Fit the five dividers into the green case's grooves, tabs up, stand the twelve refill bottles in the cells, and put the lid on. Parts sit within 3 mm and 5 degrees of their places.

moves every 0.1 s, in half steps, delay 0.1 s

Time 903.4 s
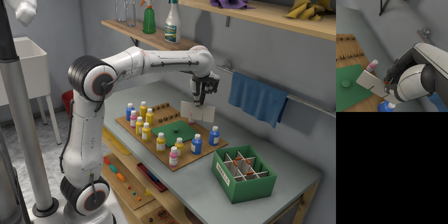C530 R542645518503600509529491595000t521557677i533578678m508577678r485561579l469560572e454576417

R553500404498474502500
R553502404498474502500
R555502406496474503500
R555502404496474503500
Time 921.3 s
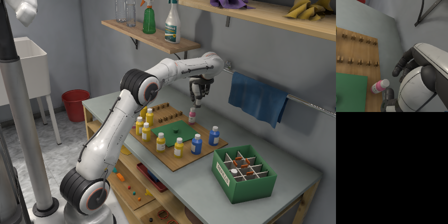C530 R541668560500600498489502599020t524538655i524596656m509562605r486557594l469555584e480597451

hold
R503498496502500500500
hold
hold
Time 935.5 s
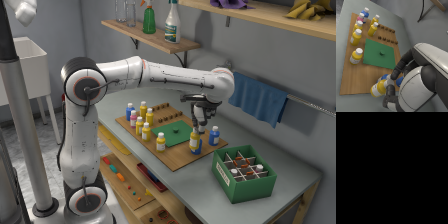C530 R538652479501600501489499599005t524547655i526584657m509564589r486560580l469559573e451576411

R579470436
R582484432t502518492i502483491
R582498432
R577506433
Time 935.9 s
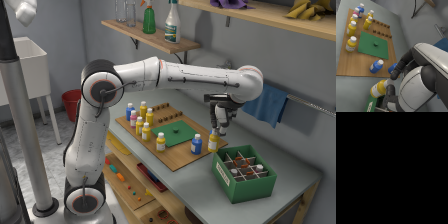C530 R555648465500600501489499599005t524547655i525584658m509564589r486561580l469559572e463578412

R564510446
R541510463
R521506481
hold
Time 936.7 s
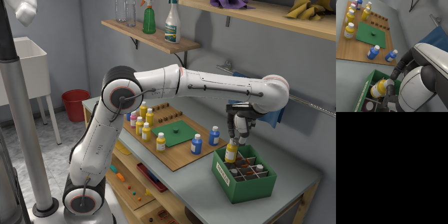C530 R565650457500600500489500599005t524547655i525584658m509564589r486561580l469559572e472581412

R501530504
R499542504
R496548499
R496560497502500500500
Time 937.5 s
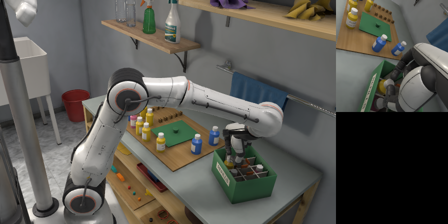C530 R565672457500600502488498599005t524547655i525584658m509564589r486561580l469559572e475582412

R498528498
R498510500
R498502500
hold
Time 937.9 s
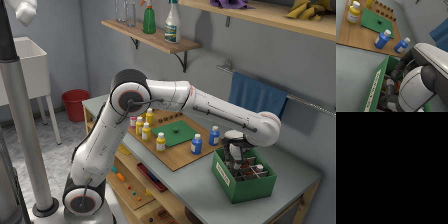C530 R565678457500600503488497599005t524547655i525584658m509564589r486561580l469559572e477583412

hold
R498500498502500500500t501509496i501491496
Rt500500499i500499500
R498498500t500499500i500501500
R498496500t500498500i500502500
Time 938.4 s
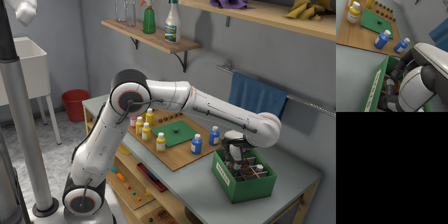C530 R565678457500600504489496599006t524547655i525584658m509564589r486561580l469559572e477583412

R498490500t500497500i500503500
R498478500t500496500i499505500m500499502r500499501l500499501
R498460500t500492500i499509499m500499508r500496504l501497504
R496446501i499509499m500499508r500497509l502496506
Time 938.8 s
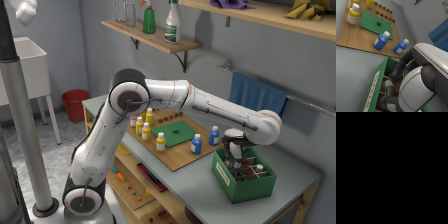C530 R565674457500600503488497599013t524542655i524590657m509563592r486559581l469558574e476582412

R478446513m500500509r500498509l501498507
R454458528i500502500m499500508r500500504
R432476545498500500500m499499507r500500503l500500503
R421492552r500500503l501500502
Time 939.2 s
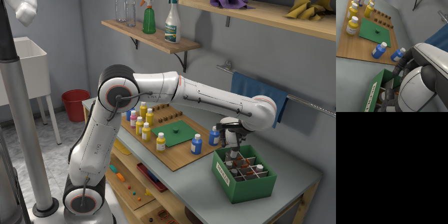C530 R559665461500600503489497599020t524537655i524596657m509562602r486557589l469556580e470580412

R414498555l501500502
R414498555500500502500m500500501r500500503l501500503
R412500557
R412500557500500500500r500500502
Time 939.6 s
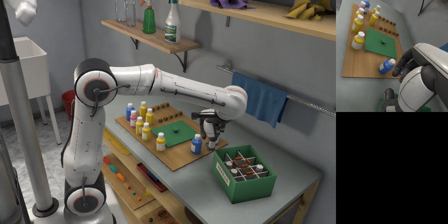C530 R541665474500600501489499599020t524538655i524596657m508562605r486557593l470556583e455576412

R416498556500500500500l500500501
R416498556
R414498555500498502500
R414498553
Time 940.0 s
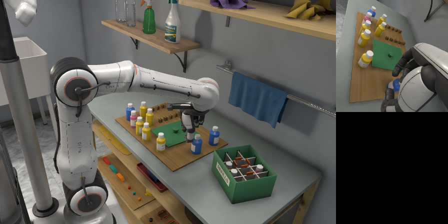C530 R522665486500600500489500599020t524538655i524596657m508562605r486557594l470556585e443575409

R414504555502500500500
R418510554
R436512542
R458510527502500502500
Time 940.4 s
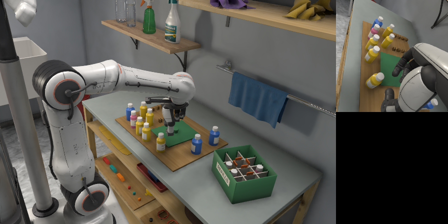C530 R504667498501600499488501599020t524538655i524596657m508562605r486557594l470556585e436575404

R478506511
hold
hold
hold
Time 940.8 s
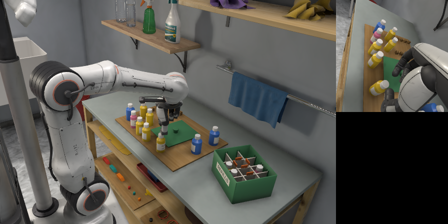C530 R500668500500600499489501599020t524538655i524596657m508562605r486557594l470556585e435575402

R499518508t500503500i500497500
R500538516t500505500i500495500
R500542512i500495500
R499534504i500495500
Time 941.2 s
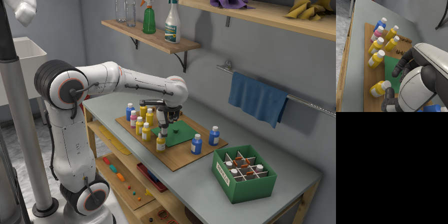C530 R500674503499600499488501599015t524541655i524593657m509562605r486557594l470556585e437575404

R500518498t500502499
R500506498
Rt500498499
Rt500502499i501495498m500500499r500500498l500500499
R500498498t500501500i500496499m500500501r500499500l501500500
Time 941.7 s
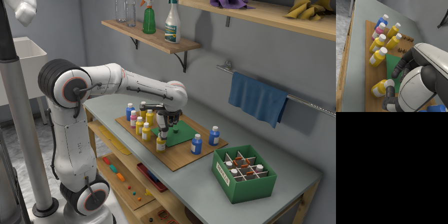C530 R500677503500600500488500599011t524543654i525590657m509561605r486557594l470556585e439575406

Rt500504501i501495500
Rt500504501i500496501r500500501l500500501
Ri501495500
Rt500503500i500494500m500501500
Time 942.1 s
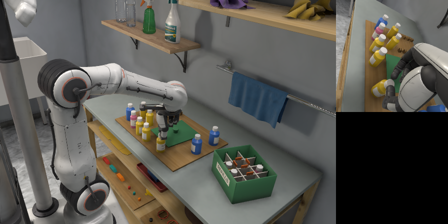C530 R500677503500600500488500599006t524546655i525585657m509561605r486557594l470555585e439575406

Rt501503498i501496498m500501499r500500499l500500499
Rt501509495i501491495m500500496r500500496l501500496
Rt502516492i503486491m500500495l501501496
Rt502517492i503485492m500500495r500500496l501501496
R500494498m500500495r500500496l501501496
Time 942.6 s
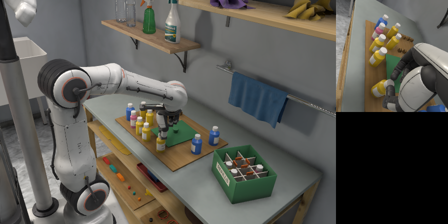C530 R500677503500600500488500599005t524546655i525583657m509562602r486557591l470556582e439575406

R503486496t501512495i502489495m500500496r500500496
R515468492t501509496i501492496m500500496r500501496l501501497
R534452484m500500496r500501496l500501497
R558440475t501510496i501491496m500500496r499501496l500501497
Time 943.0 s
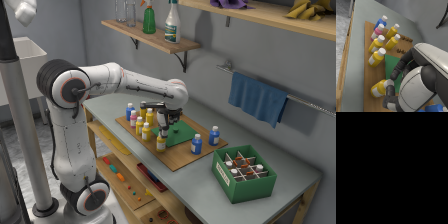C530 R502672502500600500488500599005t524546655i526583657m509562596r486557586l470557577e438575405

R575436467t502512495i502490495m500500496r499501496l500501497
R583434465t501513494i502488494m500501496l500501497
R584436463t502515493i503487493r500502498l500501498
R586442463t502516492i503485492m500502498r500502498
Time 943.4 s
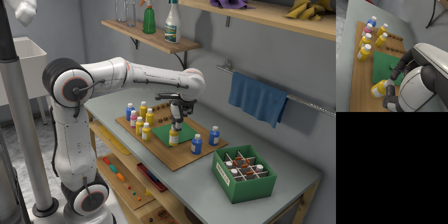C530 R516660496500600501489499599005t524546655i526583657m509562591r486558582l470559574e441575408

R590448459t502518491i503483491
R594462458r499502499l500500499
R596474458
R600486457
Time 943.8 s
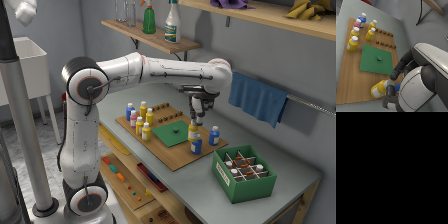C530 R538649487500600501489499599006t524546655i525583658m509564589r486560580l469559572e455576413

R603494455
R599500454
R599500454
R601500455
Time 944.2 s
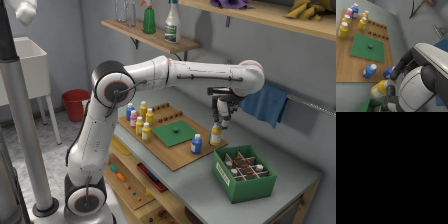C530 R560648477499600500489500599006t524546655i525583658m509564589r485561580l469559572e473581416

R600500457
R599504456
R594508458
R575508465
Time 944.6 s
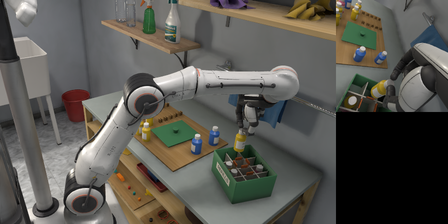C530 R579648469499600500489500599006t524546655i525583658m509564589r485561580l469559572e488589417

R554508475
R526504489
hold
hold
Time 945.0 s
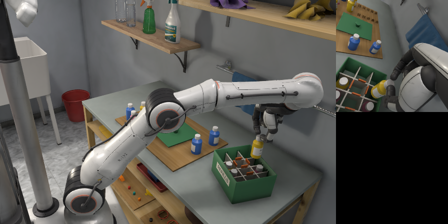C530 R592650463499600500489500599006t524546655i525583658m509564589r485561580l469559572e500598417

hold
hold
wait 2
R498496500
hold
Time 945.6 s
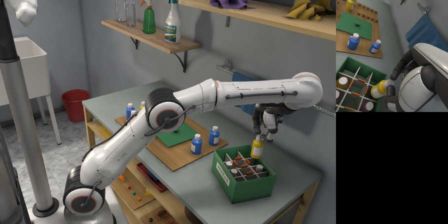C530 R591650464500600500489500599006t524546655i525583658m509564589r485561580l469559572e499597417

hold
hold
R496514503
R493532505
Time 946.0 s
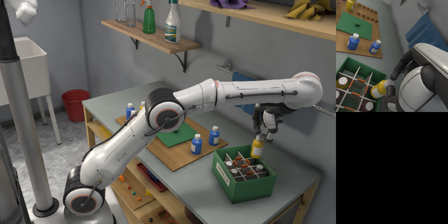C530 R592650464500600500489500599006t524546655i525583658m509564589r485561580l469559572e499597417

R494542503
R496546499
R498558498502500498500
R501568496504500499500
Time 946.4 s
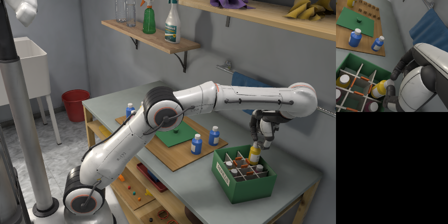C530 R591662465500600500489500599006t524546655i525583658m509564589r485561580l469559572e498596417

R499572494504500501500
R499566496504500501500
R498550498
R498528498
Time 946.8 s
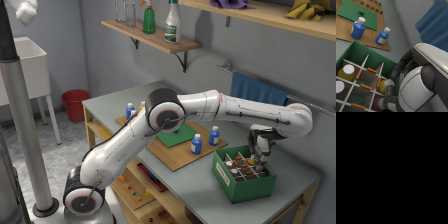C530 R591677464499600503489497599006t524546655i525583658m509564589r485561580l469559572e500598416

R498510498
hold
R498500500
hold
Rt503514494i503487493
Rt501505498i501496498
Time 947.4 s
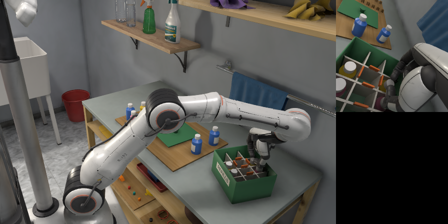C530 R591678464499600503489497599006t524546655i525584657m509564589r485561580l469559572e500598416

Rt500499500i500501500
hold
R498498500t500497500i500502500
R498488500t500497500i500503500
R498478500t500493501i499508500m500499503r500499502l500499502
R498458500t499491500i498511499m500499508r500500505
R494444501t500494499m500497511r500498505l501497507
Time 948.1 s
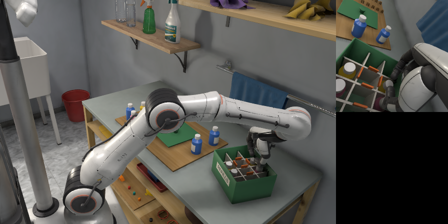C530 R591676464499600503489497599011t524543655i525587657m509564590r485561580l468559572e499597416

R474446515500502500500t500498499i499504499m500498510r501495506l501499504
R449460534500504500500m500500508r501497506l501498508
R429478547500506500500r500498505l501499506
R416492556500508500500m500501503l501499506
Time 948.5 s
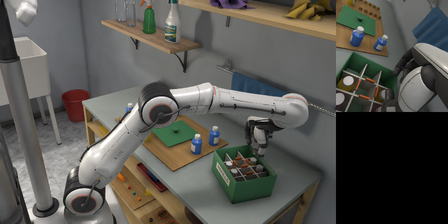C530 R584665469500600503491497600020t523537655i524596656m509561603r486556589l469556581e489590417

R410498559500510500500r500500503l501500502
R410498557500510500500r500500503l501500501
R410496557500510500500
R412496557500508500500r500501502
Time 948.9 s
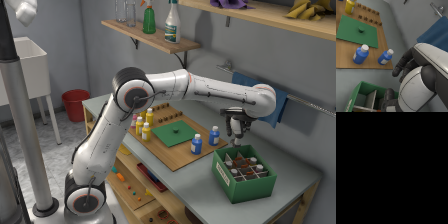C530 R565665482500600502498498600020t524537655i524596656m509562605r486556593l470555584e471581418

R412498557500508500500
R410498557500508500500
R410496557502510500500
R412496557502510500500
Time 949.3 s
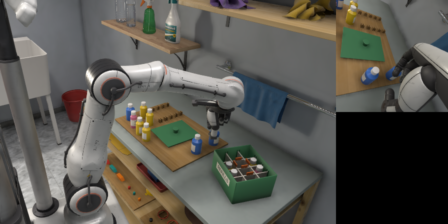C530 R548665493500600501504499600020t524537655i524596656m509562605r486557594l470555584e460578417

R412498557502508500500
R412498557502508500500
R412498557500510500500
R410498557500510500500
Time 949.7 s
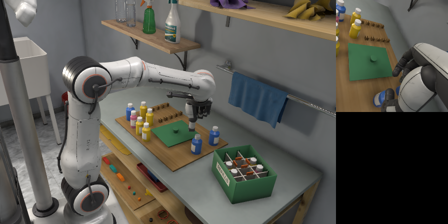C530 R526665507501600501513499599020t524537655i524596656m509562605r486557594l470555584e447575412

R412498555502508500500
R412496557502508500500
R410498559502508500500
R412498557502508500500
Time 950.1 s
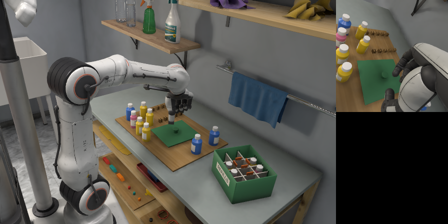C530 R507665520501600500520500598020t524537655i524596656m509562605r486557594l470555584e442575409

R412498555502510502500
R412498557502510502500
R412498557502508500500
R412500557502508500500
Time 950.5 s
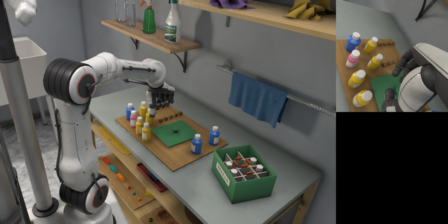C530 R490665532501600500526500596020t524537655i524596656m509562605r486557594l470555584e441575409

R414504557502508502500
R416510554502506502500
R432512542
R452510528502502502500
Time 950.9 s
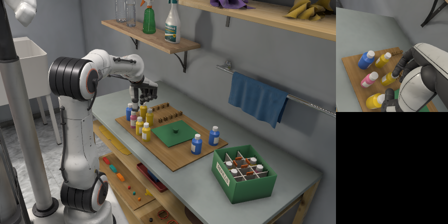C530 R471667544501600499532500595020t524537655i524596656m509562605r486557594l470555584e442575414

R478506513
hold
hold
hold
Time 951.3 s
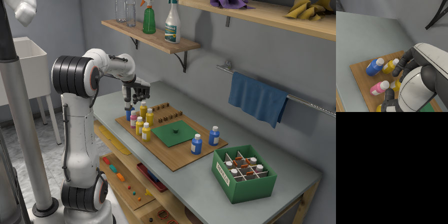C530 R465668549500600500533500594020t524537655i524596656m509562605r486557594l470555584e442576418

hold
hold
R503498496
hold
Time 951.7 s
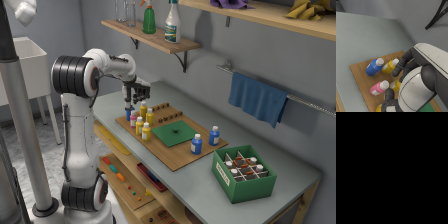C530 R465668548500600500533500595020t524537655i524596656m509562605r486557594l470555584e442576417

hold
hold
R503518504t501505500i501495500
R504536513
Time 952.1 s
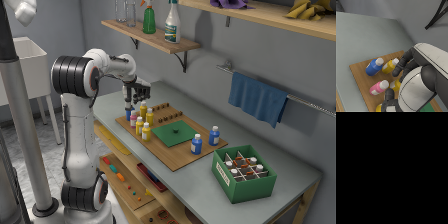C530 R466669549500600500533500595019t524538655i524595656m509562605r486557594l470555584e442576418

R503544510i501495500
R502534502t500502500i500496500
R501520496
Rt500502500
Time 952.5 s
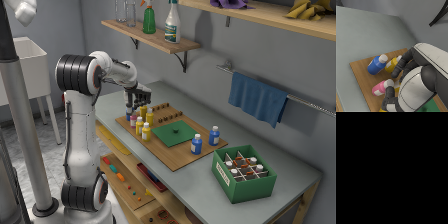C530 R466677550500600500533500595011t524543655i525589657m509562605r486557594l470555584e443576422

R500498498t500499499i500498499
Rt500504498i501494498m500500498r500500497l500500498
Rt500503500i500497500m500500501r499500500l500500501
Rt500504501i500496501l500500501
Rt500503501i500497501r500500501
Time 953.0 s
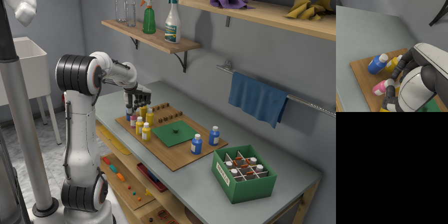C530 R466677550500600500533500595006t525546654i525585656m509562604r486557593l470555584e443576422

Rt500503500i501495500
Ri500497498m500500499l500500499
Rt501508496i502491495m500500496r500501496l501501497
Rt502514493i503486492m500499495r500500496l501501496
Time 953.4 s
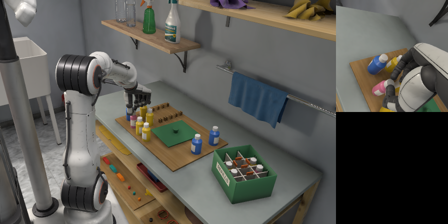C530 R466677550500600500533500595005t524547655i525584657m509562605r486557594l469556584e443576422

Rt502516492i503485492m500500495r500500496l501501496
R500498498t502517492i503484492m500500495r500500496l501501496
R500494498m500500495r500500496
R500486498m500500496r500501496l500501497
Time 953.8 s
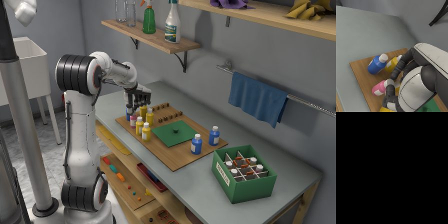C530 R466677550500600500533500595005t525547655i526584657m509562597r486557587l470557579e443576422

R504460497m500500496r500501496l500501497
R507434493m500500496r500501496l500501497
R512412487m500500496r499501496l500501497
R516402484m500501496r499501497l500501497
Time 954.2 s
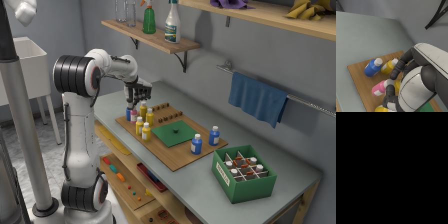C530 R467667549500600500533500594005t525547655i527584657m509562593r486558583l470558575e443576419

R525400477
R536410468498504500500m500502498r500502498
R555440451498510500500
R571472437498516500500
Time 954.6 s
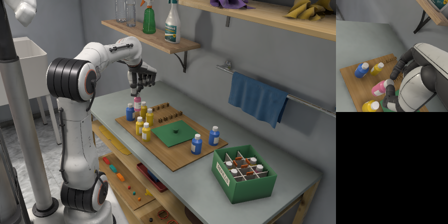C530 R475646542500600500536499593006t525547655i527584657m509564589r486560580l469559573e441575409

R580494428498518500500
R582498426498518500500
R582502428498520500500
R584502426498520498500
